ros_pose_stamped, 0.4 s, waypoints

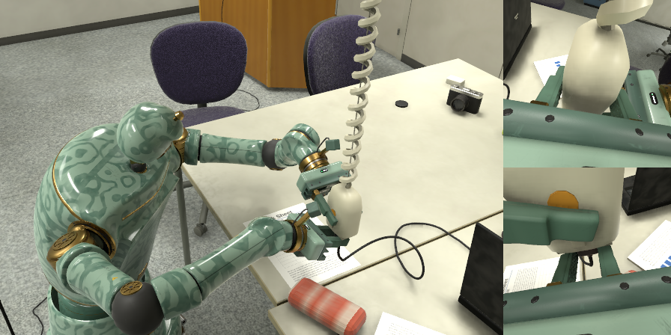R 718 -18 957, 64 65 -41, 72 -70 2, 27. L 725 -17 1023, 66 -66 -36, -71 -71 0, 55. Camera 802 -893 1768, -26 77 -58, 95 31 0
right_pose: {position: {x: 0.7179, y: -0.0181, z: 0.9573}, orientation: {x: -0.771, y: -0.331, z: -0.505, w: 0.205}}
right_gripper: {position: 0.0267}
left_pose: {position: {x: 0.7255, y: -0.0171, z: 1.0232}, orientation: {x: 0.763, y: -0.314, z: 0.521, w: 0.216}}
left_gripper: {position: 0.0549}

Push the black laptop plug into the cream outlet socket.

right_pose: {position: {x: 0.7179, y: -0.0182, z: 0.9574}, orientation: {x: -0.773, y: -0.327, z: -0.503, w: 0.203}}
right_gripper: {position: 0.0497}
left_pose: {position: {x: 0.7254, y: -0.0171, z: 1.0244}, orientation: {x: 0.767, y: -0.312, z: 0.517, w: 0.218}}
left_gripper: {position: 0.0447}
